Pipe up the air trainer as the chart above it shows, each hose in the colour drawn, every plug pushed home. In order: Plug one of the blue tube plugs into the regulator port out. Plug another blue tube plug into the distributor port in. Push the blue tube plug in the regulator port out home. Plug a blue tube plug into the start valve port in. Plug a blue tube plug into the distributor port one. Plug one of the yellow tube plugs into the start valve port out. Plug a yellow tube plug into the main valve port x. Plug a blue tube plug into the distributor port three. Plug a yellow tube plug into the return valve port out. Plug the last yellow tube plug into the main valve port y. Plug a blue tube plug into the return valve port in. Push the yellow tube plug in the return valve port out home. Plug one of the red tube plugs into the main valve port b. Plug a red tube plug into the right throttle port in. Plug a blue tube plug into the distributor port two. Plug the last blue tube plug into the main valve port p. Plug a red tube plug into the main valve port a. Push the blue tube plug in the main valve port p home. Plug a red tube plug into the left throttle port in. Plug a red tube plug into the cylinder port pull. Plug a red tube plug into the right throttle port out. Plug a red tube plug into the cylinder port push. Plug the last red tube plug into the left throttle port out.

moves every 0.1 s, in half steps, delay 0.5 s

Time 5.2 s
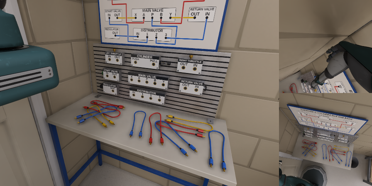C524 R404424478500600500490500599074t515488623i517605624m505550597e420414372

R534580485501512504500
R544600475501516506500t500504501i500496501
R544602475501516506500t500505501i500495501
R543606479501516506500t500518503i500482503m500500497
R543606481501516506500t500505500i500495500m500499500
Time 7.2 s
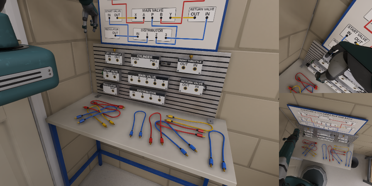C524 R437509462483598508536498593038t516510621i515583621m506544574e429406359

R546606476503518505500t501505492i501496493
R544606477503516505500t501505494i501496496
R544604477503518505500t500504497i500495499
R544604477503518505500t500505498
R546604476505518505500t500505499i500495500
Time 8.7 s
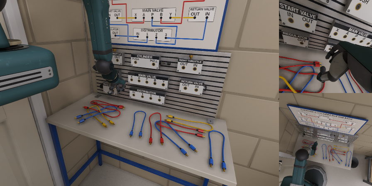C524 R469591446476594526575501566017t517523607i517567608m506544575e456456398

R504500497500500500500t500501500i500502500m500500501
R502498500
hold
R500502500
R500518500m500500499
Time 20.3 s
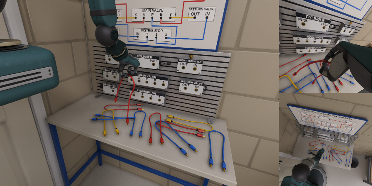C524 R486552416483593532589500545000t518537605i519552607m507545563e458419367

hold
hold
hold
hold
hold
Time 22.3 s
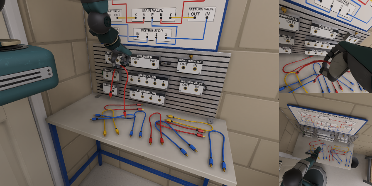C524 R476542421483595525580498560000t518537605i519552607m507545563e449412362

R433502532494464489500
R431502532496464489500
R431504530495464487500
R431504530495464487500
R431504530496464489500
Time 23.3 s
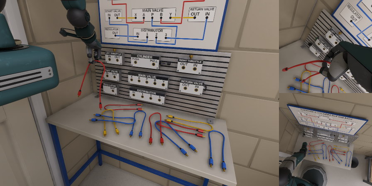C524 R441542437497600505523496597000t518537605i519552607m507545563e433411367

R429508533500466488500
R439528541500468488500
R454550546500474488500
R483572548
R511586547500498498500
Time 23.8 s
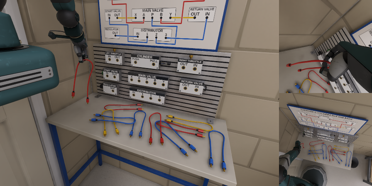C524 R426543444508600503493497600000t518537605i519552607m507545563e427413371

R525590542500504500500
R524588540502506502500
R514586540
R506582540
R499580537
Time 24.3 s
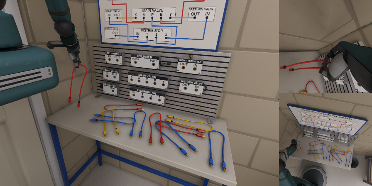C524 R417557456517598504473501596000t518537605i519552607m507545563e422426386

R495576536
R491574535502498500500
R489572535
R487572535500498500500
R487572535500498500500
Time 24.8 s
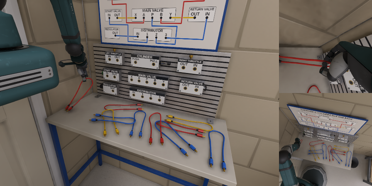C524 R420579467517599504475500597000t518537605i519552607m507545563e423447400

R487572535
R489574535502498500500
R489574535
R488568533
R492542522
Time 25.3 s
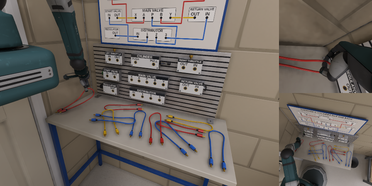C524 R417599476517598504473501596000t518537605i519552607m507545563e421467407

R497516507502500500500
Rt502519489i504482487
Rt502515492i503485491m500501499
Rt501511495i502489494
R500498502t501510496i502490495
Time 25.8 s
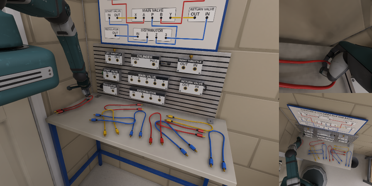C524 R414616484517599504472501596000t518537605i519552607m507545563e420488409

R513490502505492493500
R529478500509482484500i502490494
R538470498512476477500m500499501
R541468500513476475500
R541468500513476473500
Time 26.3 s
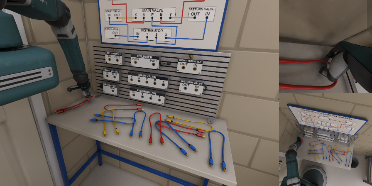C524 R414616484517598505472500596000t518536606i519552608m507546562e420489409

R539472500511476471500
R527480503511476473500
R507494505509476476500
R478512504505482487500
R450530506502490498500
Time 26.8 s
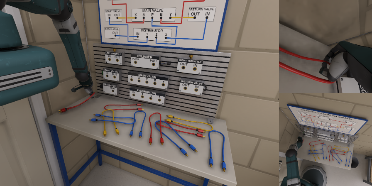C524 R424609485533592519454498589000t518536606i519552608m507545563e423482409

R436542507499494504500
R432544507497494507500
R450532506t501512494i502488493
R476512503498498502500t502514492i503486491
R492502500t502515492i503485490
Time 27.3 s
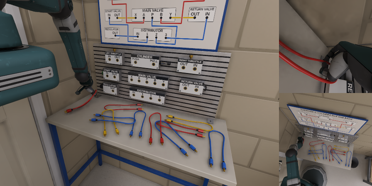C524 R422609487542585532439501579000t518536606i519552608m507545563e422483409

Rt501511494i502489493
Rt501510495i502490494
hold
hold
hold
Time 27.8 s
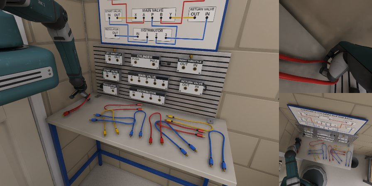C524 R413615488539587531437500578000t518536606i519552608m507545563e417491408

hold
hold
hold
hold
hold
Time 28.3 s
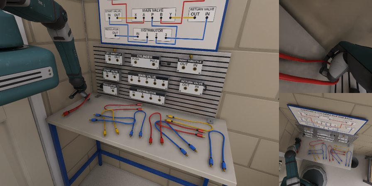C524 R412615488539587531437500578000t518536606i519552608m507545563e417491408

hold
hold
hold
hold
hold
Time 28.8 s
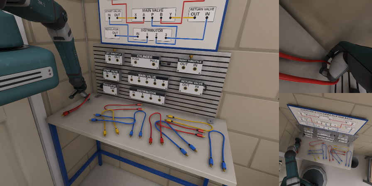C524 R412615488539587531437500578000t518536606i519552608m507545563e417491408

hold
hold
hold
hold
hold
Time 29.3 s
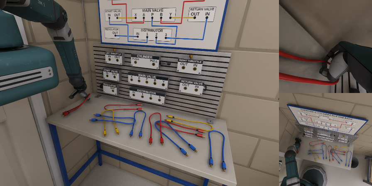C524 R412615488539587531437500578000t518536606i519552608m507545563e417491408

hold
hold
hold
hold
hold
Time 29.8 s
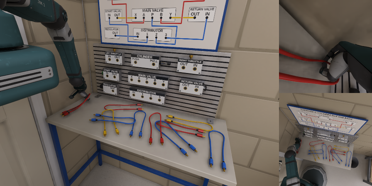C524 R412615488539587531437500578000t518536606i519552608m507545563e417491408

hold
hold
hold
hold
hold
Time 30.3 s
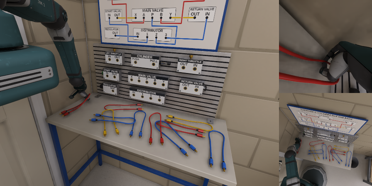C524 R412615488539587531437500578000t518536606i519552608m507545563e417491408

hold
hold
hold
hold
hold
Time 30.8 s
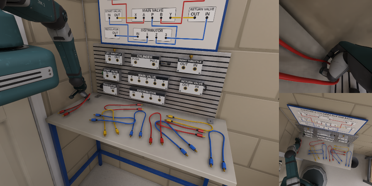C524 R412615488539587531437500578000t518536606i519552608m507545563e417491408

hold
hold
hold
hold
hold
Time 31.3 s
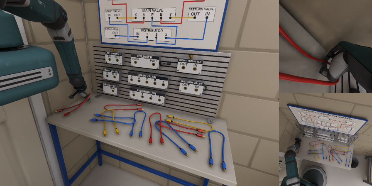C524 R412615488539587531437500578000t518536606i519552608m507545563e417491408

hold
hold
hold
hold
hold
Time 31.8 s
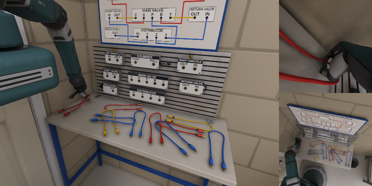C524 R412615488539587531437500578000t518536606i519552608m507545563e417491408

hold
hold
hold
hold
Rt501506497i501495496m500500503
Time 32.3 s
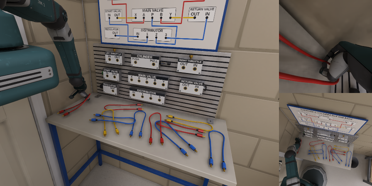C524 R412615488539587531437500578000t518536606i519552608m507545563e417491408

Rt500498499i499506498m500499506
Rt499493502i498513500m500499510
Rt499491501i498514500
Ri499509501
Rm499500502
Rt500499500m500500502
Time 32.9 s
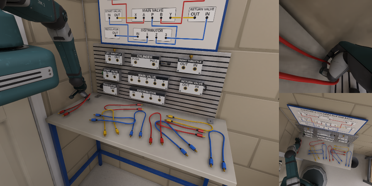C524 R412615488539587531437500578000t518536605i519553607m507544565e417491408

R500496500500502502500m500500501
R499484496495506507500
R499468494492512512500
R499452494491516514500
R499442494491516514500
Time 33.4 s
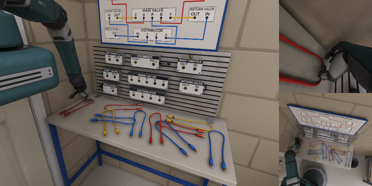C524 R412615488539587531437500578012t517528606i518566608m506544574e417491408

R499436496490514512500
R499440496492512510500
R502462498495508507500
R502486500
hold
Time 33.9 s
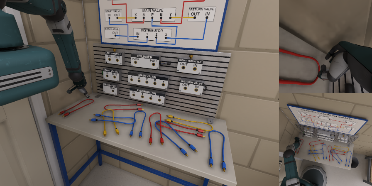C524 R412608486534591524444499583012t517528607i518566608m506544574e417484409

R500500500
R504500497498502500500
R518498486498514509500
R534496477499526516500
R541494471498532521500
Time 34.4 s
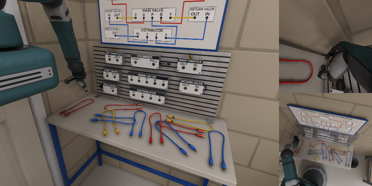C524 R411598486530594517451500587012t517528607i518566608m506544574e417472408

R543496469498532521500
R545496471498534521500
R545498469498534521500
R545496471500534520500
R543496469500532520500
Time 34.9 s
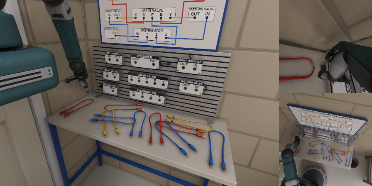C524 R417598481522597512465497594012t517528607i518566608m506544574e421469407

R545496469500534520500
R545496469500534520500
R545496469500534520500
R543498469500532520500
R543498469500532518500
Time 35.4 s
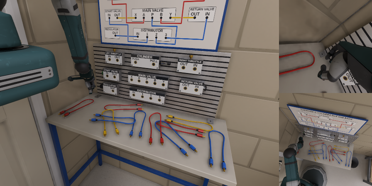C524 R427597473506600507495493600012t517528607i518566608m506544574e428465407

R545498469502534520500
R545496469502534520500
R542500467502534520500
R539514470504532518500
R535532473503526516500
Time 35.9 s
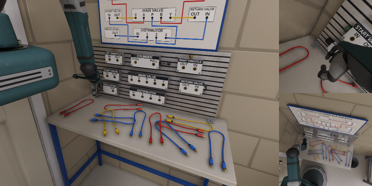C524 R436596466491599508524495597012t517528607i518566608m506544574e433462406

R523552483502516508500
R511562494
R502544500
R500516500500500500500
hold
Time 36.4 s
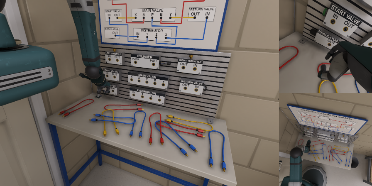C524 R446598457477596516554500584012t517528607i518566608m506544574e442463404

hold
R502520500
R502540500
R502544500
R502534500
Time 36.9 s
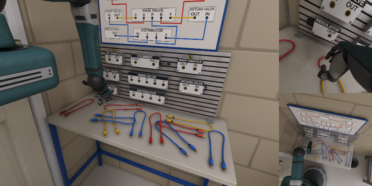C524 R448607457476596516556500583012t517528607i518566608m506544574e443471406

R502526500
R500520500
R500510500
hold
hold
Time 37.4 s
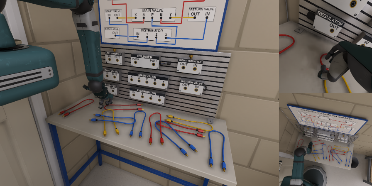C524 R448615457476596516556500583012t517528607i518566608m506544574e444479407

Rt500505500i500495500
hold
Ri500495500
Ri501495500
Rt500501500i500495500
Rt500502500i500495500
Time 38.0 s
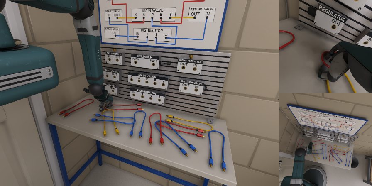C524 R448617457476596516556500583012t517528607i518566608m506544574e444481407

Rt500503500i500495500
Rt501503500i501495500
Rt501503500i501495500
Rt500503500i501495499
Rt500504499i501495498
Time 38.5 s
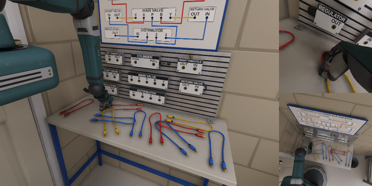C524 R448617457476596516556500583003t517533607i518558608m506544574e444481407

Rt500504499i501494498
Rt500502499
Rt500503498i500496498
R500502500t501507496i501494495m500500497
Rt501507497i501495496
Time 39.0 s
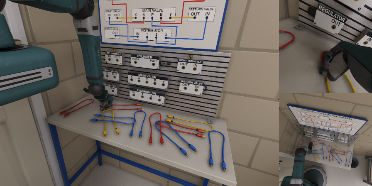C524 R448617457476596516556500583000t517536607i519553609m507544574e444481407

Rm500500497
Rm500500497
Ri500494496m500500497
Rt501508496i501493495m500500497
Rt501509496i501492495m500500497
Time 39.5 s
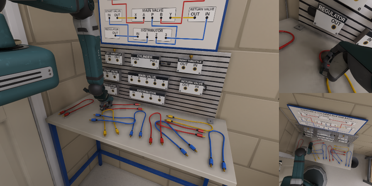C524 R448617457476596516556500583000t518536607i520551608m507544572e444481407

R500498500t501507497i500494496m500500497
R495484503t499506497i497495497m500500497
R487468509500496500500m500500497
R467452519499486494500t501506497i501494496
R447442529496476491500m500501498
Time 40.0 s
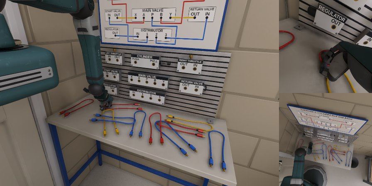C524 R448617457476596516556500583000t519536607i523551608m507544568e444481407

R434436536496470489500
R428434539497468486500t501508496i501493495
R426436537497466486500i500492494
R425440533497466486500t500510495i499491494
R426454519497468486500t499511494
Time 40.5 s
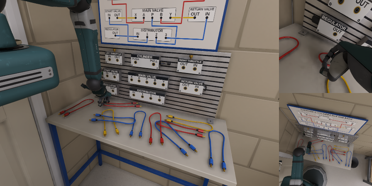C524 R442608460478597513548499588000t518536607i520552609m507544564e439473407

R431472500499468486500
R441498471499468484500i500490493
R449522447499468484500
R457542429499470486500t501511494
R464550420499472486500
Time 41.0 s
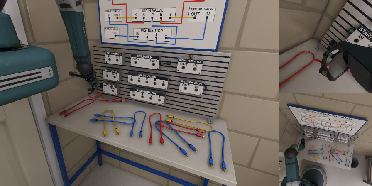C524 R424593468488599505520497598000t518537607i522551609m507545563e428460405

R469552418499474486500
R474552420500476488500
R488546421502480487500
R501540422500482490500
R516536425500488490500
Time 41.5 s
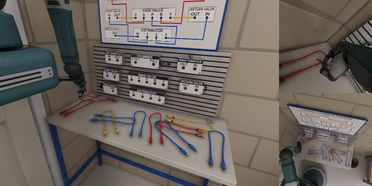C524 R413598456500600503495497600000t517537607i519552608m507545563e421460405

R523532430500492492500
R527530433500494492500
R526528438500494492500
R518518460499496494500
R507506484
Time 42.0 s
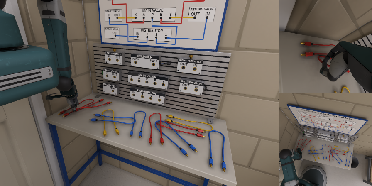C524 R411611434511599504475499597000t517537607i519552608m507545563e416470407

hold
hold
hold
hold
hold
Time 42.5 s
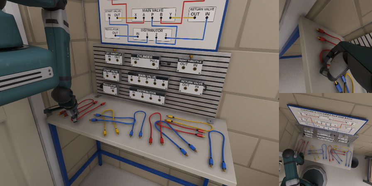C524 R416616422517598505471500596000t517537607i519552608m507545563e419476408

hold
hold
hold
hold
hold
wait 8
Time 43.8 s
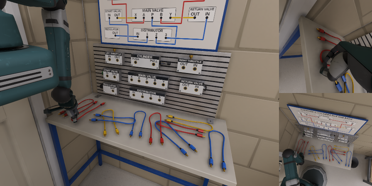C524 R416616422516599505471500596000t517537607i519552608m507545563e419476408

Rt502509495i502493495m500500501
Rt501500499i500503498m500498504
Rt500493499i498512499m500499507
Rt499490501i496515500
Ri497512501m500500506
Rt500495500m500500505
Rt500499499
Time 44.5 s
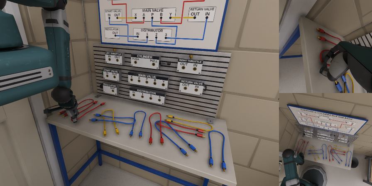C524 R416616422516599505471500596000t519537607i522552608m507544564e419476408

hold
hold
R504472501500502500500
R508446500501506504500
R518448500500518508500
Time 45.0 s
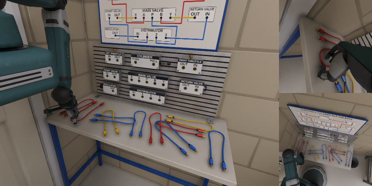C524 R416616422517598505471500596012t518527607i517567608m507543573e419476408

R529466502501528514500
R535478503501532516500
R537482503501534516500
R537482503501534516500
R537482501502534518500
R536482499503534516500
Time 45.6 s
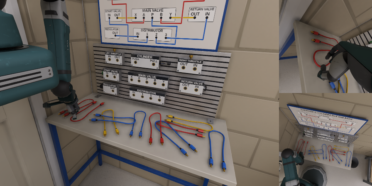C524 R419607422513599504479499598012t518528606i517567608m507543574e422467407

R537482501503532516500
R537482501503532516500
R539482500504534518500
R539482500504534518500
R537486501504532518500
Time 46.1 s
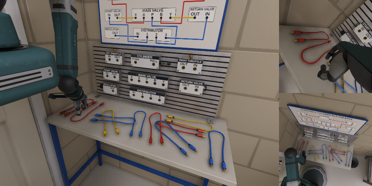C524 R427602422498600504510497599012t518528606i517567608m507543574e431463406

R535502499503530516500
R530520498505526513500
R520544498504516507500
R510558500
R502542500
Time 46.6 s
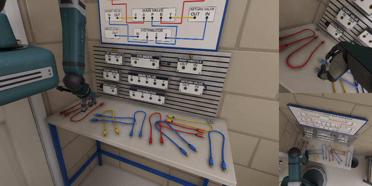C524 R435598423485599509537497593012t518528606i517567608m507543574e438460404

R502516500
hold
hold
R500520500
R500538500498500500500
